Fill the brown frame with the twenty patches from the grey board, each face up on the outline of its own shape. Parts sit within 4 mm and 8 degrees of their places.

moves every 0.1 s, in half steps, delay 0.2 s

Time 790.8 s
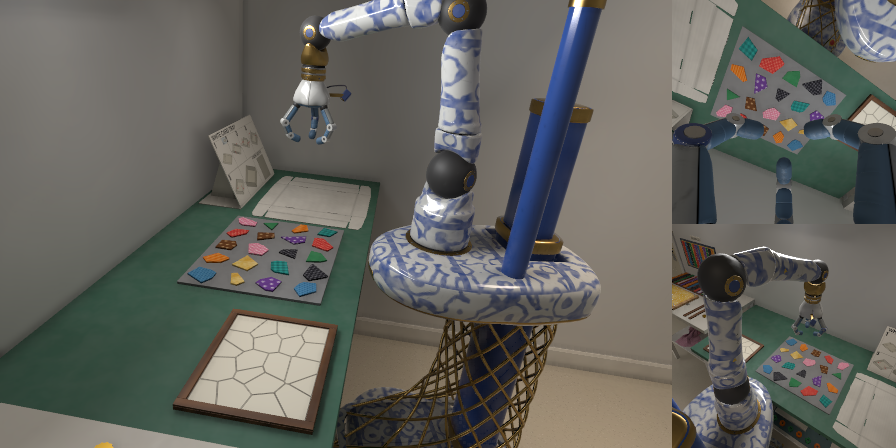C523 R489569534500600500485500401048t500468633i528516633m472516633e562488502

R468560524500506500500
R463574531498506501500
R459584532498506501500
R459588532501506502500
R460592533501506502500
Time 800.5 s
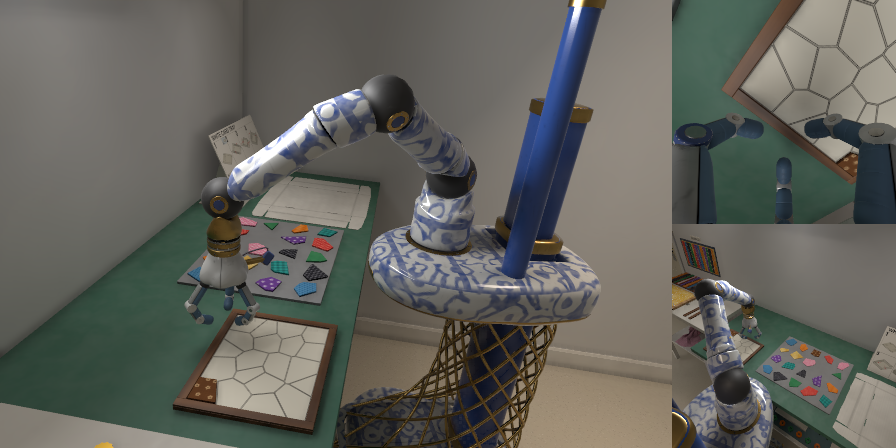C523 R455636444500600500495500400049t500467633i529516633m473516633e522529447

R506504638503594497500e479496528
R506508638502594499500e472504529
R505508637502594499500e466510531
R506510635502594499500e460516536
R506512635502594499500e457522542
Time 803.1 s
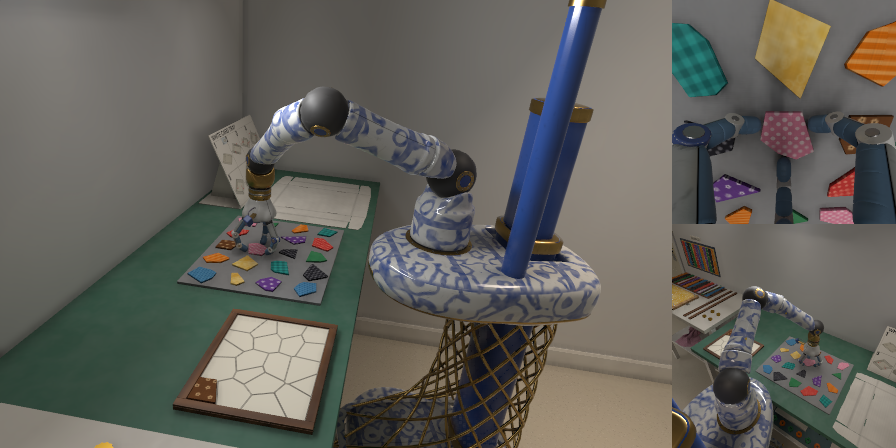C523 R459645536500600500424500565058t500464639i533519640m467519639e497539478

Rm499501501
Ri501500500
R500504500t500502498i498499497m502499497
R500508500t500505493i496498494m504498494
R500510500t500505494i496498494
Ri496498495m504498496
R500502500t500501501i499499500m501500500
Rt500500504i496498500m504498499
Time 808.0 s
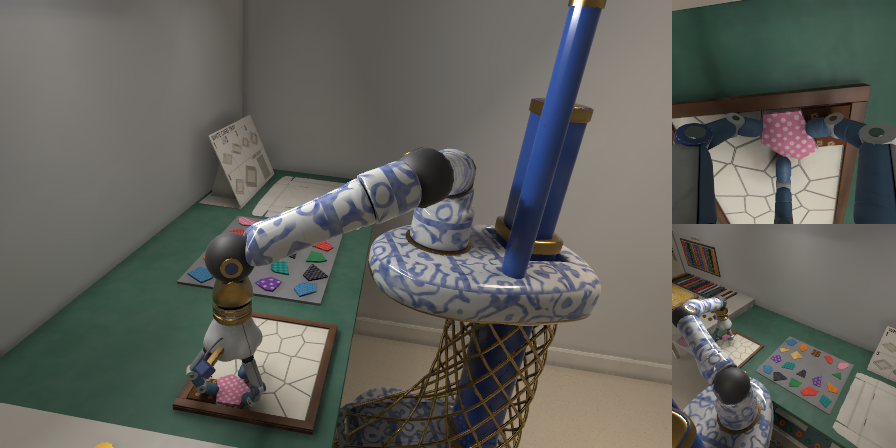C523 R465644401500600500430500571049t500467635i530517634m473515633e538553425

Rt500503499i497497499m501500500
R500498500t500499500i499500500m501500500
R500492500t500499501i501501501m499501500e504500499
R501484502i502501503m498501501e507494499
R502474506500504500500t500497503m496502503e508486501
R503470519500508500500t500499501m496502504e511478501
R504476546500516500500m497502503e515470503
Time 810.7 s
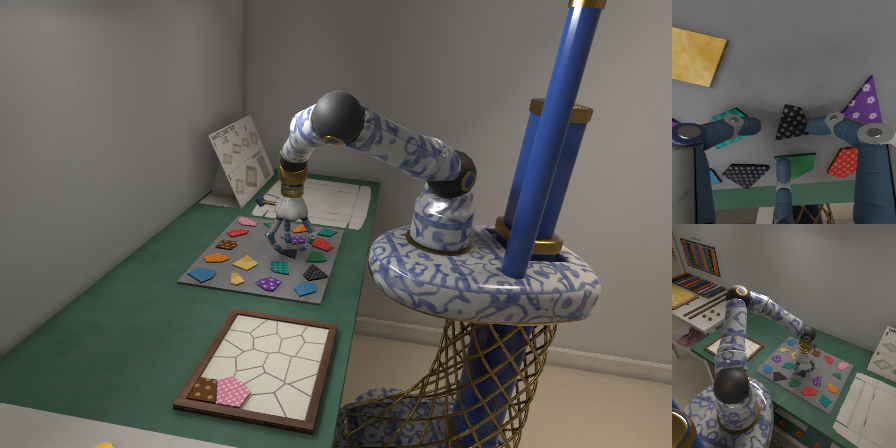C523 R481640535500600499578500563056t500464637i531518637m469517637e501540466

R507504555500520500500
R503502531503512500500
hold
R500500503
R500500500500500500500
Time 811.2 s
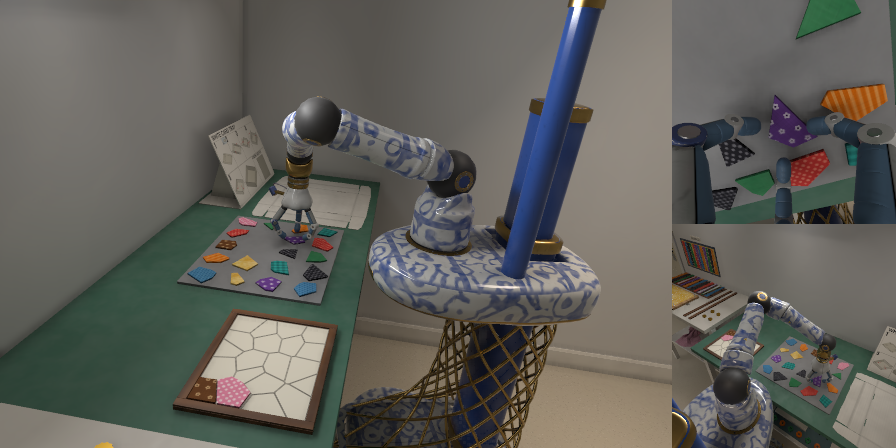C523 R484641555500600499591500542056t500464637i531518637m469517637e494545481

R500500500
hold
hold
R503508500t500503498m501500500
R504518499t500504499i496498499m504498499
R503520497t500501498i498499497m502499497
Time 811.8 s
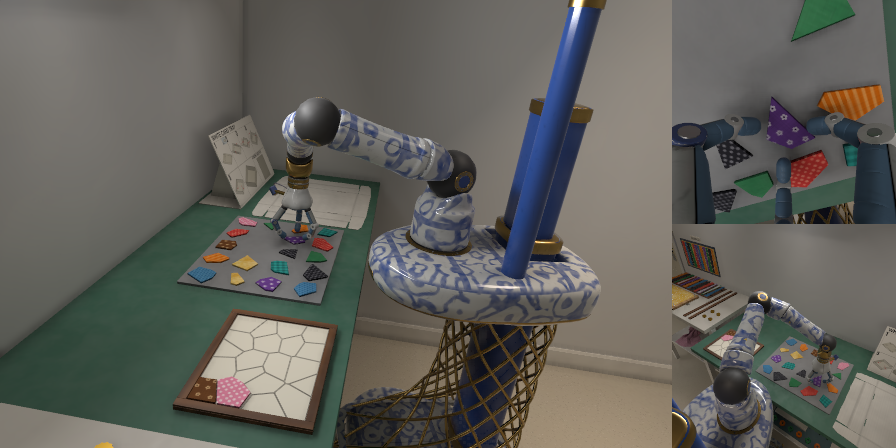C523 R484641555500600500591500542056t500464637i531518637m469517637e494545482

R502518499t500500501i499499499m501499499
R500514500t500502500i497498499m504498499
R500508500t500501499i501500500m500501500
Rt500501500i497498499m503499498
Rt500503499i495497497m505497496
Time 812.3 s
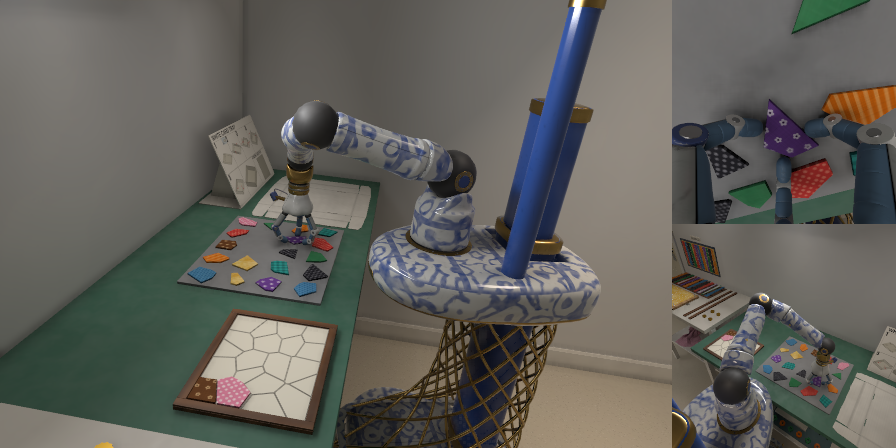C523 R484646555500600500591500542050t500467635i528517635m472516635e493547482

Rm504497497
Rt500503498i496498497m504497497
Rt500501498i498499499m502499499
R501502502500500500500t500503498i496498498m504498498
Ri495498498m505498498
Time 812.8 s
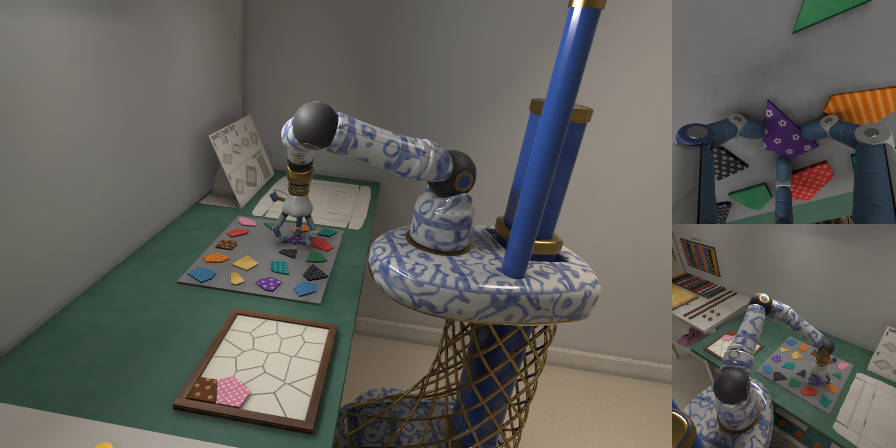C523 R484646555500600500591500542043t500469634i525514632m475514632e493547482

hold
R500500500
R500496500
R499490498
R499478493500496500500
R500470484500490500500e510484478
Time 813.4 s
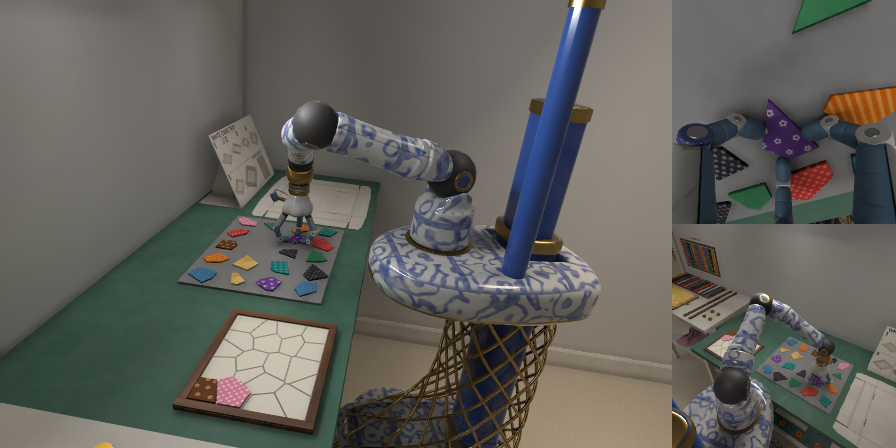C523 R484646555500600500591500542043t500469633i525514632m475514632e493547482

R498474457500478500500e518480459
R498482429500464500500e528474440
R497486400500450500500e543470420
R496488380500440500500e556466408
R496490370500434500500e566466408
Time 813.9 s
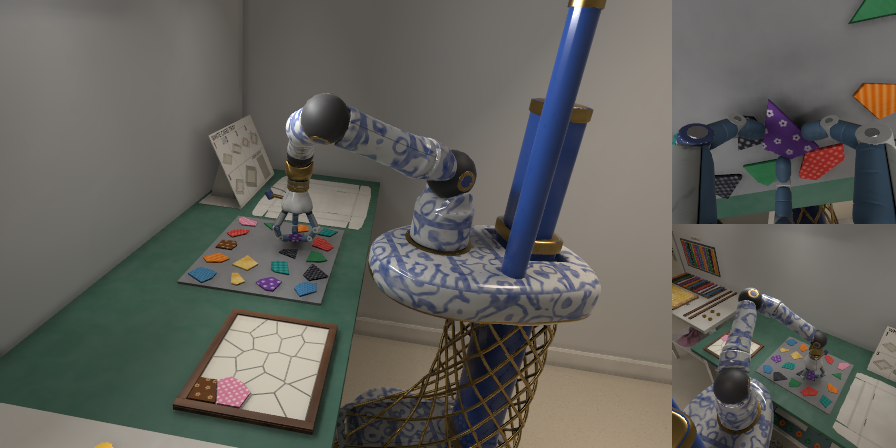C523 R484640542500600500579500561043t500469633i525514632m475514632e497542473

R496490368498434501500m506499498e573470416
R497492369497434500500e576474423
R497496369499434498500e577476436
R496498370500434500500i495497498e577480443
R496498370498434501500e574486451
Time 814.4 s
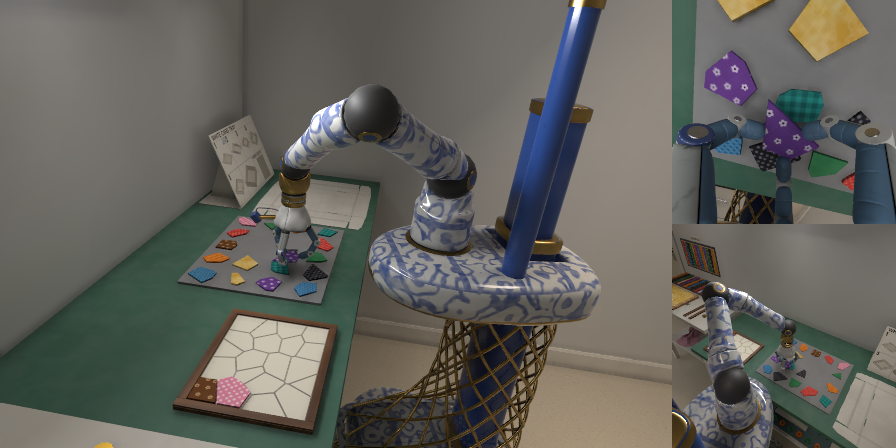C523 R483637506500600500527500596043t500470633i525515632m475514632e517533449

R496500368497434500500e569490458
R497502369497434500500e563494466
R496504370497434500500e555498472
R496504370497434500500m506499497e546504474
R497506369498434501500e540508477
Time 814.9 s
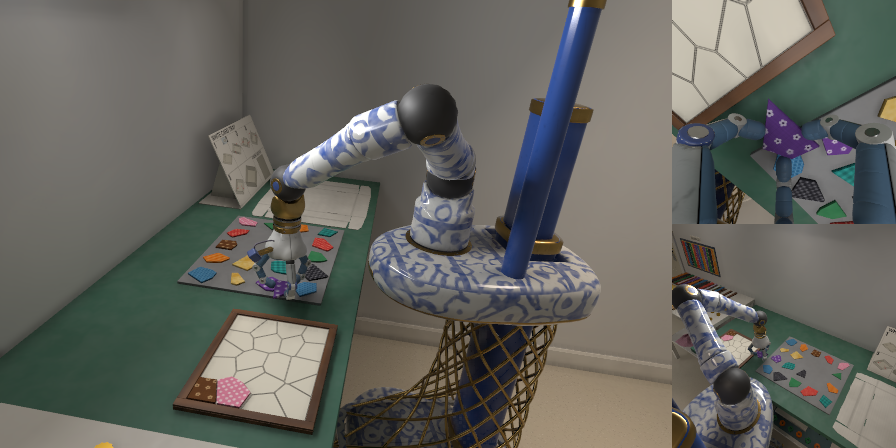C523 R481638470500600500464500593043t500470633i526514632m475514632e537530435

R497508372498434501500e535512479
R497508372497434500500e521518482
R496508373497434500500e514522483
R496508373497434500500i493498497e507528484
R495506376497436500500
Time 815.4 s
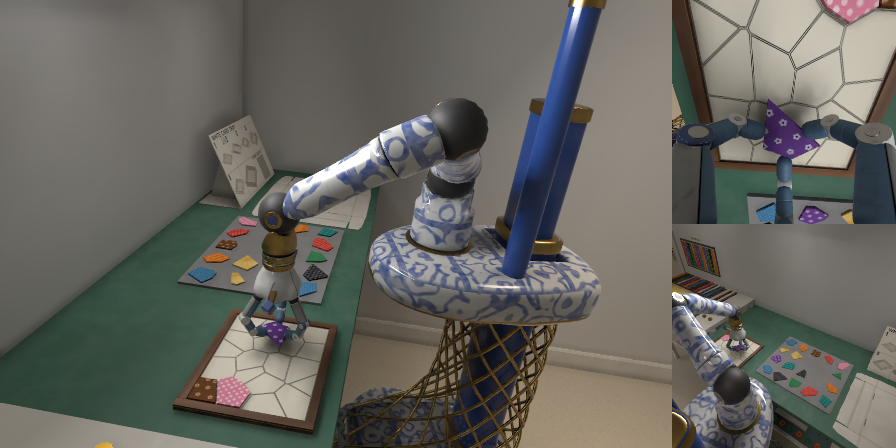C523 R480640433500600500415500552043t500470633i526514633m476514632e548534428

R496506389497444500500
R496506404498452501500
R495504429498462501500
R496502451496474501500e493518495
R498500476497486500500
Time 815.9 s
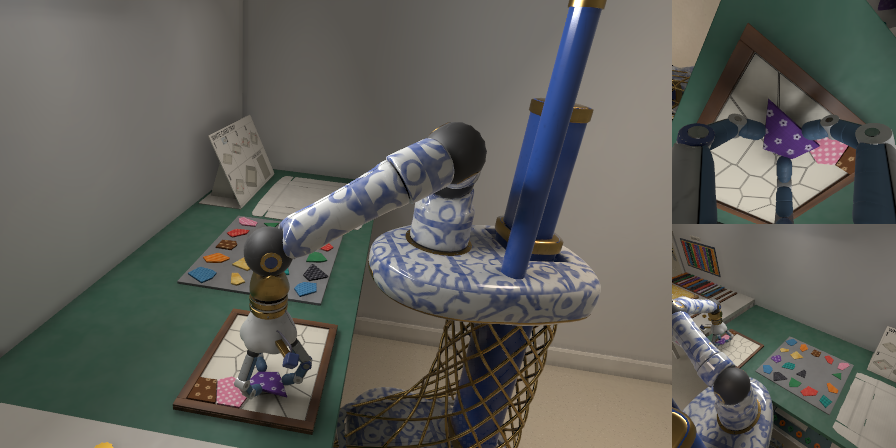C523 R479641402500600501400500500043t500470633i526515633m476514632e548542424

R499500490
R499500496497498500500
hold
hold
hold
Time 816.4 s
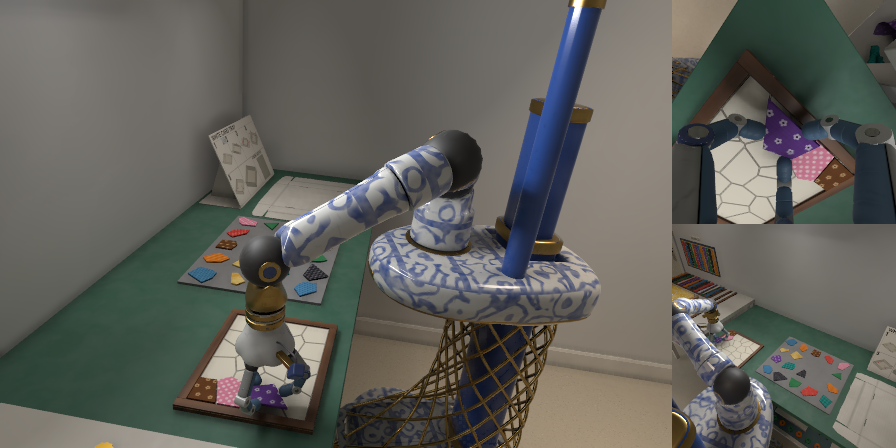C523 R478642396500600500401500490043t500470633i526515633m476514632e547545424

hold
R498506504500502500500
R498512507501504502500
R498512504
R498510501
R500508500i493498496
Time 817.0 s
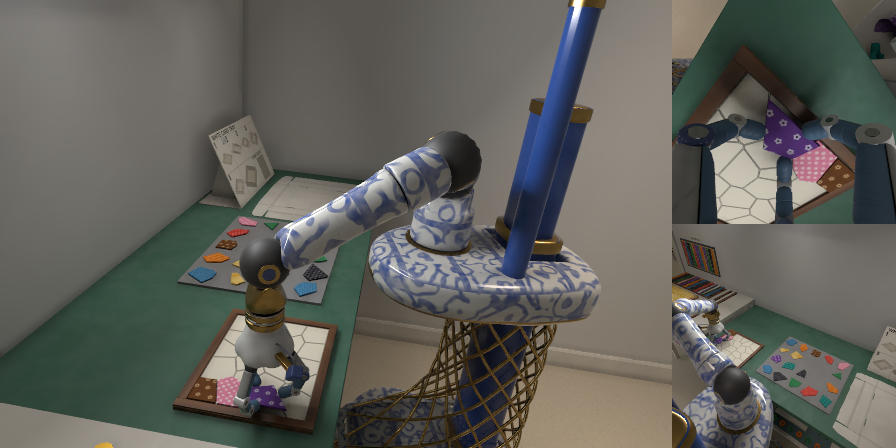C523 R478643397500600500400500492043t500470633i526515633m476514632e547545424

R500504500
Rt500502500
Ri493498497
hold
hold
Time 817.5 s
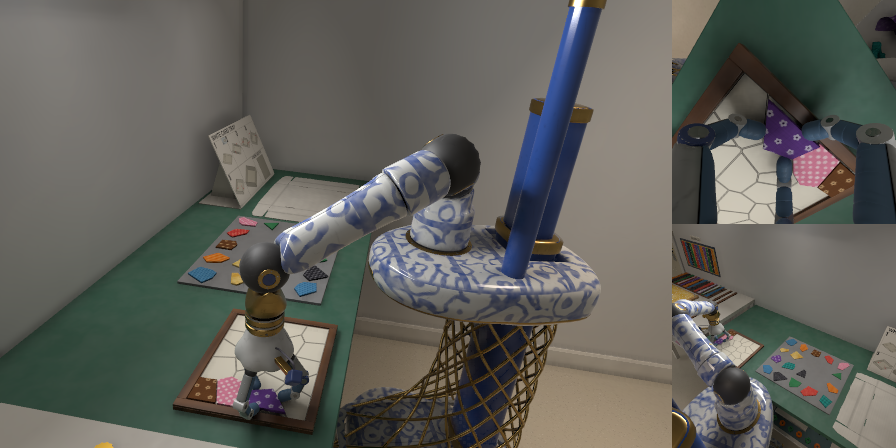C523 R478645397499600500400499491043t500470633i526515632m475514632e546546423

R500502500t500501500i496499499m503499499
Rt500500499i499500500m501500500
R500496500t500499500i501501500m499501500
R501488502t500498500i502501501m498501500
R502476509500502500500t500497500m498501500
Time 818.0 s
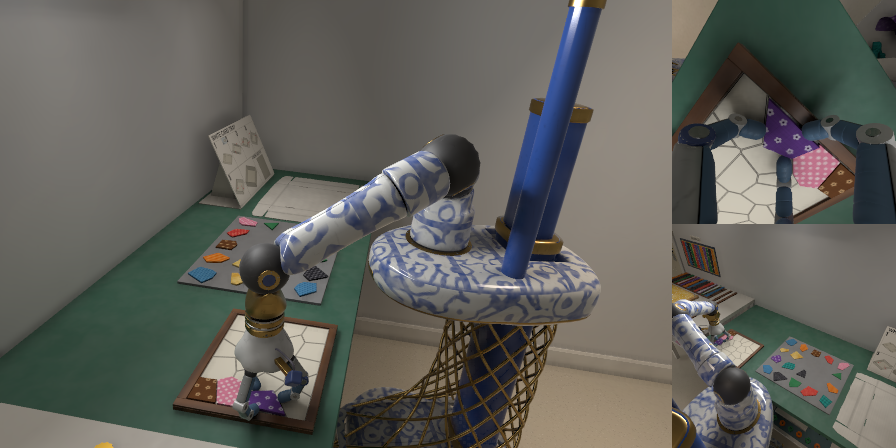C523 R478645397499600500400499491043t500470633i526515632m475514632e546547423

R503468519500506500500m498501501
R507472546502516499500t500499500
R513478575502526499500e519462510
R516482604500536500500e520454515
R517486626500542500500m499500500e515450521
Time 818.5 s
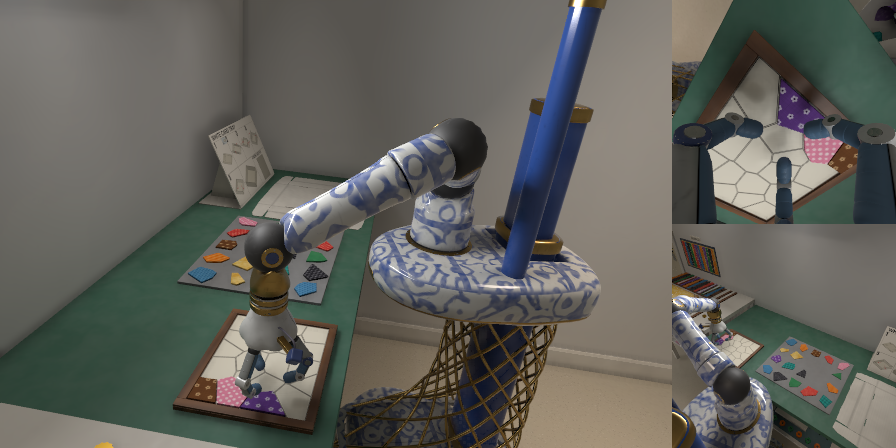C523 R479639405500600500400500501048t500467633i527516633m473516633e548541425

R519488638502546499500t500501500e506454523
R522490641502548499500e498460525
R520492642502548499500e489464527
R520496642504548499500e479472528
R520498642504548499500e471478527
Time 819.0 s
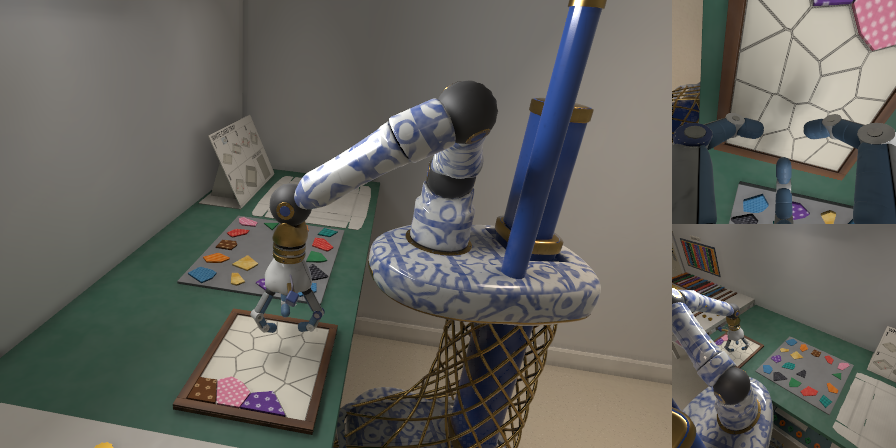C523 R485635441500600499409500541048t500468633i528516633m472516633e551527431

R519500644502548499500e459484529
R519504644502548499500e446490532
R519506644503548500500e436496538
R519508644503548500500e425504544
R520510642502548499500e416512552
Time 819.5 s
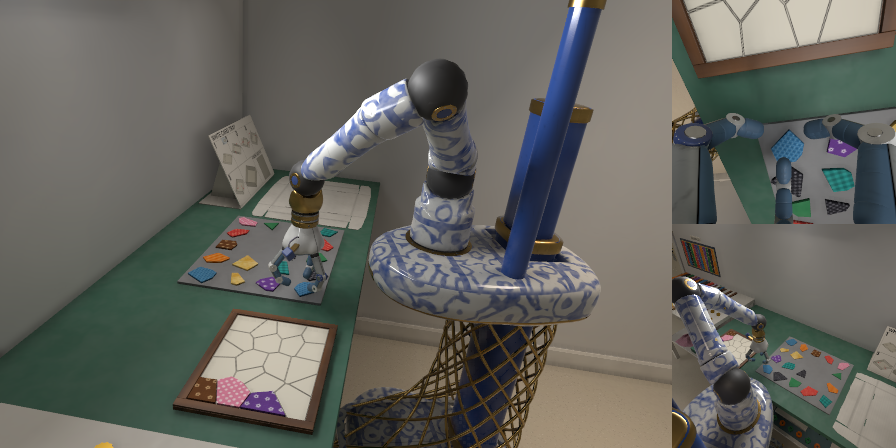C523 R491636480500600499437501577048t500468633i528516633m472516633e541521440

R520512642502548499500e411518562
R520512642503548500500e408524574
R520512642503546500500e412528584
R521512637502544499500e418532592
R519510622502540499500e434532589
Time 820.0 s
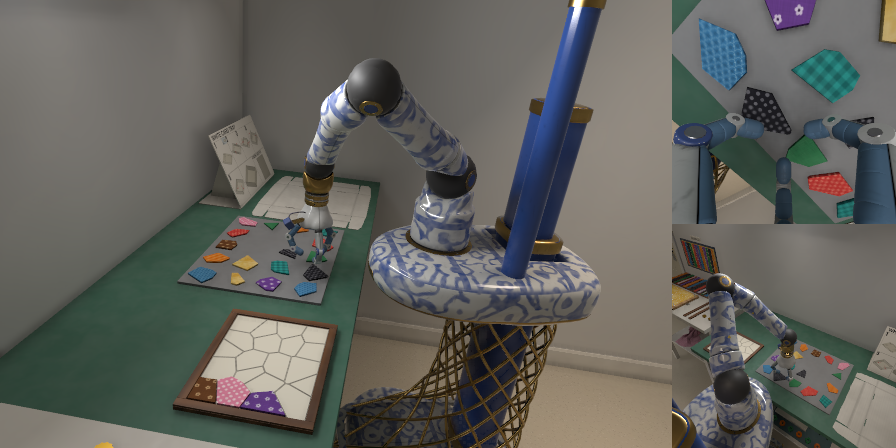C523 R497639519500600499478501598048t500468633i528516633m472516633e517523457

R516508606503536500500e450528581
R511506579503528500500e466522562
R507504555500518500500e478518545
R504502530500510500500
R503502513
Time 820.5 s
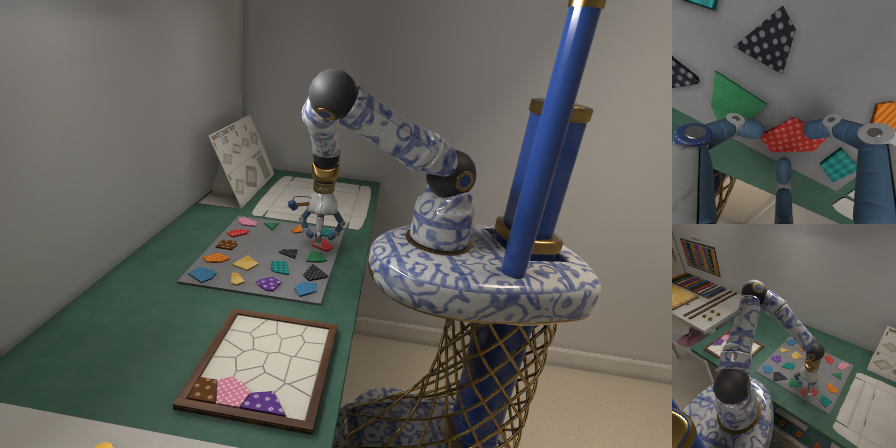C523 R502641548500600499511501599048t500468633i528516633m472516633e500531480

R500500503
hold
hold
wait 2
R500508500t500496505i504502505m497502505
R502514499t500497504
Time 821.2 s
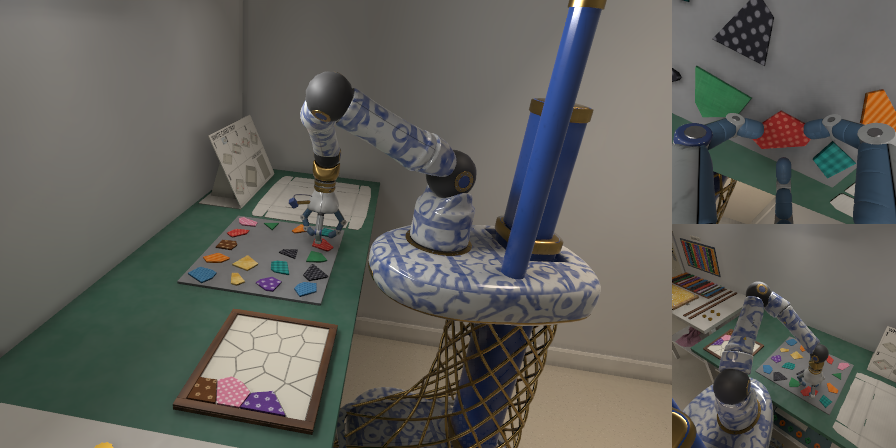C523 R502641551500600500514500599048t500468633i528516633m472516633e499533484

R503518500
R502516499i501501501m499501501
R500512500
R500506500
Rt500499500
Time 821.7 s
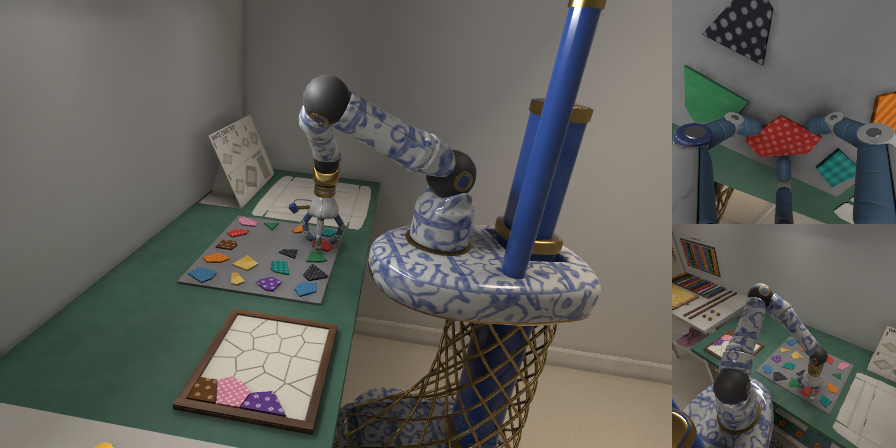C523 R503645551500600500514500599056t500465637i531518638m469518638e497535485

hold
R500504500500500500500
hold
Rt500502498i497499497m503499497
R500506500t500505496i495498496m505498496
R500508500t500505496
R500506500i496498498m504498498
Rt500500502i499499500m501499500
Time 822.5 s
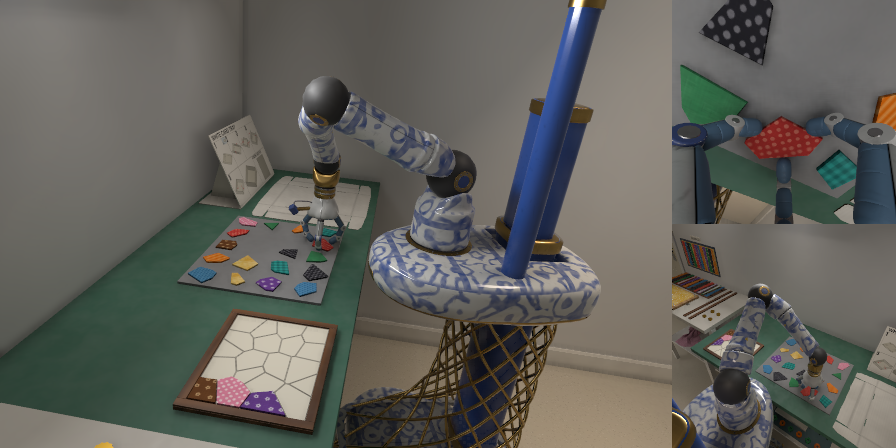C523 R503646551500600500514500599051t500466635i529517635m471517635e497535485

Rt500501502i496498499m504497499
R500502500
R500498500t500503499i494497497m505497497
R500492500i495497497
R499480493501496502500
